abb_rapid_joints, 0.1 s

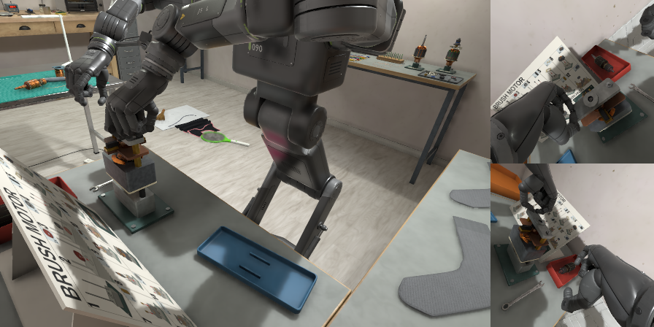R joints 106 79 -121 124 60 -23 28, 436 -245 1020, 25 17 -95, 78 54 31, 33, tips 15 13 109, 15 80 110, 7 43 74, -10 40 66, -22 39 59. L joints 101 16 -106 108 58 -76 95, 449 -22 1021, 0 1 -100, -100 9 0, 1, tips 18 -34 106, 19 -55 108, 7 -45 62, -10 -42 56, -22 -42 51. Torso joints 359. Base. Camera 694 490 1303, -64 -56 -52, -69 72 6
T_ROB_R: MoveAbsJ [106.1,78.6,-120.8,124.2,60.0,-23.0,28.3], vmax, fine, tool0;
T_ROB_R: g_MoveTo 33.4;
T_ROB_R: Set_thumb [15.0,13.3,109.4];
T_ROB_R: Set_index [15.2,80.4,110.3];
T_ROB_R: Set_middle [6.5,43.1,74.4];
T_ROB_R: Set_ring [-9.7,40.4,65.7];
T_ROB_R: Set_little [-21.7,39.0,59.1];
T_ROB_L: MoveAbsJ [101.3,15.6,-105.8,108.3,58.1,-75.5,95.1], vmax, fine, tool0;
T_ROB_L: g_MoveTo 0.6;
T_ROB_L: Set_thumb [17.9,-34.4,106.2];
T_ROB_L: Set_index [18.7,-55.0,107.9];
T_ROB_L: Set_middle [6.7,-45.1,62.4];
T_ROB_L: Set_ring [-9.7,-42.2,56.2];
T_ROB_L: Set_little [-22.0,-42.1,50.7];
Set_torso [359.0];
Set_base [0.0,0.0,0.0];

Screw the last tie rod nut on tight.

T_ROB_R: MoveAbsJ [106.2,78.8,-120.8,124.3,60.1,-23.1,28.1], vmax, fine, tool0;
T_ROB_R: g_MoveTo 33.5;
T_ROB_R: Set_thumb [15.1,13.6,109.3];
T_ROB_R: Set_index [15.2,80.2,110.3];
T_ROB_R: Set_middle [6.5,43.1,74.1];
T_ROB_R: Set_ring [-9.7,40.4,65.1];
T_ROB_R: Set_little [-21.4,39.0,58.9];
T_ROB_L: MoveAbsJ [101.4,22.8,-106.9,108.9,61.1,-55.4,65.9], vmax, fine, tool0;
T_ROB_L: g_MoveTo 0.5;
T_ROB_L: Set_thumb [18.2,-40.4,103.0];
T_ROB_L: Set_index [20.0,-46.8,103.4];
T_ROB_L: Set_middle [6.7,-45.1,62.3];
T_ROB_L: Set_ring [-9.8,-42.3,56.1];
T_ROB_L: Set_little [-21.7,-42.1,50.6];
Set_base [0.1,0.1,0.0];
